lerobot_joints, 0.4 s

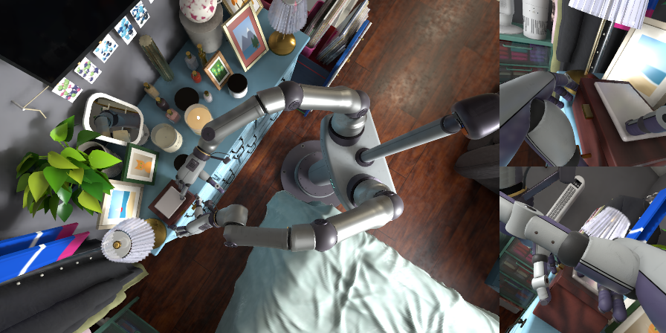R joints -9 51 54 58 26 -85, 758 -36 75, 47 39 -80, 60 53 61, 20, tips 136 22 46, 26 89 137, 5 28 83, -11 24 77. L joints -10 56 55 133 -18 -86, 793 40 35, 47 -60 -65, -78 -63 2, 106, tips 17 23 129, 30 -130 128, 6 -124 131, -18 -121 130. Camera 535 68 1096, -3 -13 -99, -97 24 0
{"right_j1.pos": -9.2, "right_j2.pos": 51.2, "right_j3.pos": 54.5, "right_j4.pos": 57.6, "right_j5.pos": 26.0, "right_j6.pos": -85.1, "right_grip.pos": 19, "right_thumb_x.pos": 135.5, "right_thumb_y.pos": 21.7, "right_thumb_z.pos": 46.3, "right_index_x.pos": 25.9, "right_index_y.pos": 88.5, "right_index_z.pos": 137.5, "right_middle_x.pos": 5.5, "right_middle_y.pos": 27.9, "right_middle_z.pos": 83.1, "right_ring_x.pos": -10.5, "right_ring_y.pos": 24.2, "right_ring_z.pos": 77.1, "left_j1.pos": -9.5, "left_j2.pos": 55.6, "left_j3.pos": 55.3, "left_j4.pos": 133.0, "left_j5.pos": -17.6, "left_j6.pos": -85.8, "left_grip.pos": 100, "left_thumb_x.pos": 16.7, "left_thumb_y.pos": 22.9, "left_thumb_z.pos": 128.8, "left_index_x.pos": 30.1, "left_index_y.pos": -130.3, "left_index_z.pos": 128.3, "left_middle_x.pos": 5.5, "left_middle_y.pos": -124.4, "left_middle_z.pos": 131.3, "left_ring_x.pos": -18.2, "left_ring_y.pos": -121.3, "left_ring_z.pos": 130.5}

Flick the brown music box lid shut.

{"right_j1.pos": -9.0, "right_j2.pos": 51.4, "right_j3.pos": 54.6, "right_j4.pos": 58.1, "right_j5.pos": 26.0, "right_j6.pos": -85.7, "right_grip.pos": 17, "right_thumb_x.pos": 136.1, "right_thumb_y.pos": 21.6, "right_thumb_z.pos": 46.4, "right_index_x.pos": 25.4, "right_index_y.pos": 83.0, "right_index_z.pos": 138.2, "right_middle_x.pos": 5.5, "right_middle_y.pos": 28.0, "right_middle_z.pos": 83.1, "right_ring_x.pos": -10.3, "right_ring_y.pos": 24.9, "right_ring_z.pos": 77.5, "left_j1.pos": -9.5, "left_j2.pos": 55.7, "left_j3.pos": 55.1, "left_j4.pos": 133.1, "left_j5.pos": -17.7, "left_j6.pos": -86.0, "left_grip.pos": 100, "left_thumb_x.pos": 17.0, "left_thumb_y.pos": 20.6, "left_thumb_z.pos": 129.9, "left_index_x.pos": 29.1, "left_index_y.pos": -118.4, "left_index_z.pos": 133.2, "left_middle_x.pos": 5.5, "left_middle_y.pos": -124.1, "left_middle_z.pos": 130.9, "left_ring_x.pos": -18.5, "left_ring_y.pos": -121.9, "left_ring_z.pos": 130.2}
